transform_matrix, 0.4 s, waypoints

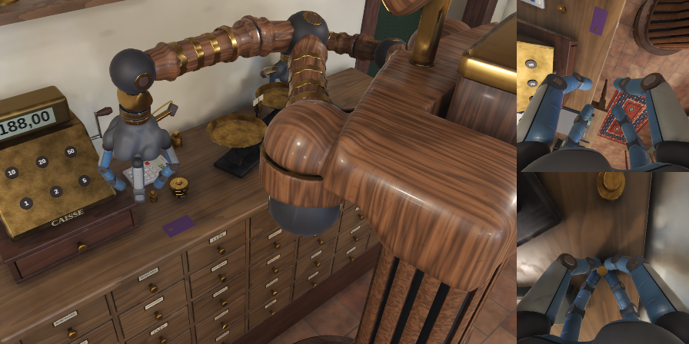R 762 -601 18, 0 0 -100, 47 -89 0, 18, tips 0 -19 178, 18 0 178, 0 18 178, -19 0 178. L 482 302 298, 12 2 -99, -60 -79 -9, 59, tips 0 40 179, 39 0 179, 0 -39 179, -39 0 178. Base. Camera -232 742 973, 50 -60 -62, -75 -66 2
right matrix: 0.885 0.465 -0.001 0.762 0.465 -0.885 0.001 -0.601 -0.001 -0.001 -1.000 0.018; gripper: 0.018; thumb: 0.000 -0.019 0.178; index: 0.018 0.000 0.178; middle: 0.000 0.018 0.178; ring: -0.019 0.000 0.178
left matrix: 0.790 -0.602 0.118 0.482 -0.608 -0.794 0.022 0.302 0.080 -0.089 -0.993 0.298; gripper: 0.059; thumb: 0.000 0.040 0.179; index: 0.039 0.000 0.179; middle: 0.000 -0.039 0.179; ring: -0.039 0.000 0.178
base: 0.000 0.000 0.000

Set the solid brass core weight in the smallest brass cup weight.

right matrix: 0.885 0.465 -0.001 0.761 0.465 -0.885 0.000 -0.604 0.000 -0.001 -1.000 0.028; gripper: 0.003; thumb: 0.000 -0.017 0.177; index: 0.013 0.000 0.176; middle: 0.000 0.014 0.176; ring: -0.016 0.000 0.176
left matrix: 0.790 -0.601 0.118 0.481 -0.607 -0.794 0.022 0.302 0.081 -0.089 -0.993 0.298; ring: -0.038 0.000 0.178
